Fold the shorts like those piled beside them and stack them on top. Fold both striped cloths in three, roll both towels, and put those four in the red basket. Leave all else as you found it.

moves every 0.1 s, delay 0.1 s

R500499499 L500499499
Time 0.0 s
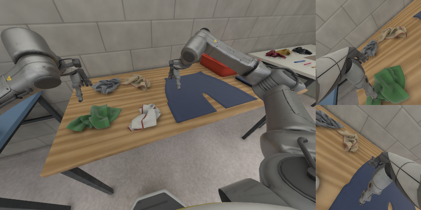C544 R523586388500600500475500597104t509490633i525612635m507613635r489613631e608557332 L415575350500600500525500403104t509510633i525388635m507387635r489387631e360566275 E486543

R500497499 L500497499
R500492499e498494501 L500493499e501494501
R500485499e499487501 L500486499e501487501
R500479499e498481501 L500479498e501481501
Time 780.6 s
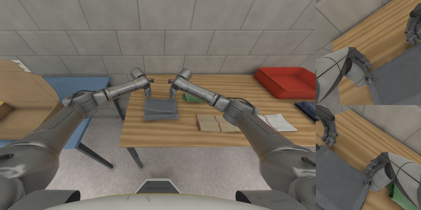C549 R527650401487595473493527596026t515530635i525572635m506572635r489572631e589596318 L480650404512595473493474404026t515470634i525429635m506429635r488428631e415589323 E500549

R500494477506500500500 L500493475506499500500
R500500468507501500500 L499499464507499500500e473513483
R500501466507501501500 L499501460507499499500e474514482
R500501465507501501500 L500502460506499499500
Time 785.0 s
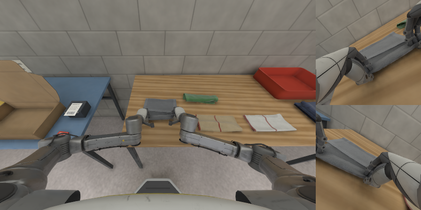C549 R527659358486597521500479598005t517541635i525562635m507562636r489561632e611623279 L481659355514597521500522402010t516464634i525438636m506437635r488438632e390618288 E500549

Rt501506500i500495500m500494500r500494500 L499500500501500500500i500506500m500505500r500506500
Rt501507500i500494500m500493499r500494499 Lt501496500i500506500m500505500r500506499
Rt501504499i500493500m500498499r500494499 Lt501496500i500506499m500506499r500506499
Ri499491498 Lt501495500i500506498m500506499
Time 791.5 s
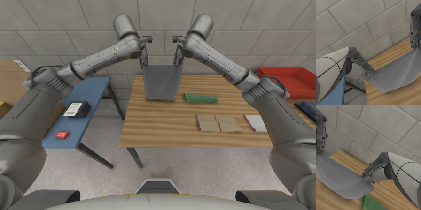C549 R527579400486599508498491600000t517545636i528558637m503556637r489551631e600571323 L480579400515599508498509400000t518453633i525447636m508442636r488448631e401563326 E500549

Rt505541480 Lt504470484
Rt505541480 Lt504470484
Rt505541480 Lt504470484
Rt505541480 Lt504470484
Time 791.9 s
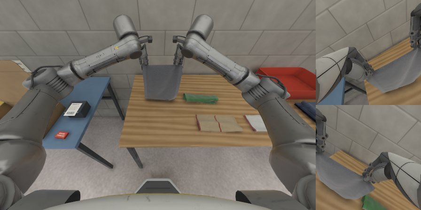C549 R527579400486599508498491600000t517545636i528558637m503556637r489551631e600571323 L480579400515599508498509400000t518453633i525447636m508442636r488448631e401563326 E500549

Rt505541480 Lt504470484
Rt505541480 Lt504470484
Rt505541480 Lt504470484
Rt505541480 Lt504470484
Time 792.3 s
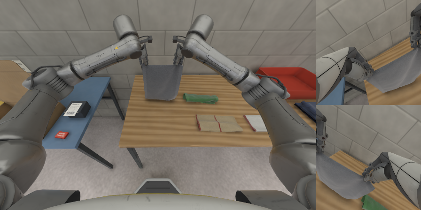C549 R527579400486599508498491600000t517545636i528558637m503556637r489551631e600571323 L480579400515599508498509400000t518453633i525447636m508442636r488448631e401563325 E500549

Rt505541480 Lt504470484
Rt505541480 Lt504470484
Rt505541480 Lt504470484
Rt505541480 Lt504470484
Rt505541480 Lt504470484
R500500498t505541480 L500500497t504470484
R500504489499500500500t505541480 L500504489499501500500t504470484
R500509479497499500500t505541480e509505494 L499509479498501500500t504470484
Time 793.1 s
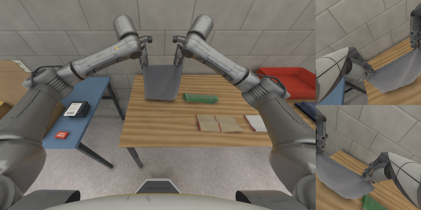C549 R527579400486599508498491600000t517545636i528558637m503556637r489551631e600571323 L480579400515599508498509400000t518453633i525447636m508442636r488448631e401563325 E500549

R500512473496499500500t505541480 L499512473497500501500t504470484
R501513472496500500500t505541480 L499513472496500501500t504470484
R501515474496500500500t505541480 L500515475496501500500t504470484
R500517477496499500500t505541480 L500517477496501500500t504470484
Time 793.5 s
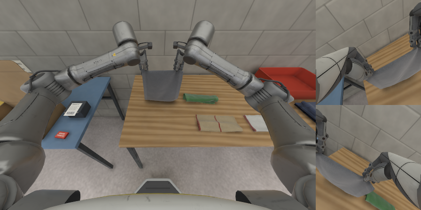C549 R527584391486599504498495600000t517545636i528558637m503556637r489551631e603574320 L480584391514599505497505400000t518453633i525447636m508442636r488448631e398567324 E500549

R499518479496499499500t505541480 L499519479496500500500t504470484
R500519479496499499500t505541480 L499518479496500500500t504470484
R501519479497499500500t505541480 L499518479496501501500t504470484
R501519479497499500500t505541480 L500518479496501501500t504470484
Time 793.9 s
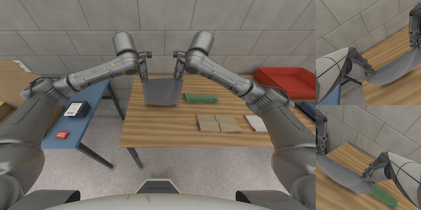C549 R527591382486599499497500600000t517545636i528558637m503556637r489551631e606579317 L480592382515599500497500400000t518453633i525447636m508442636r488448631e395572321 E500549

R500520478496500500500t505541480 L500521478496500500500t504470484
R500522477495500499500t505541480 L499523477496500500500t504470484
R500523477496499499500t505541480 L499524477496501501500t504470484
R500523477496499500500t505541480 L499523477496501501500t504470484e495511493
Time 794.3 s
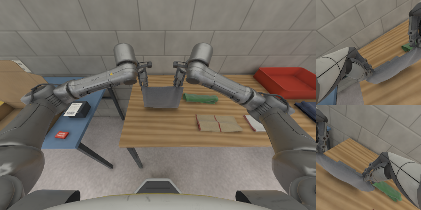C549 R527600373486599494497505600000t517545636i528558637m503556637r489551631e608585314 L480600373514599494496495400000t518453633i525447636m508442636r488448631e393577318 E500549

R500524477496499500500t505541480 L500523477496501500500t504470484e495511493
R501523477496499500500t505541480 L499524476496500500500t504470484
R500523476496499500500t505541480 L499524476496500500500t504470484
R500523477496500500500t505541480 L500523477496501501500t504470484
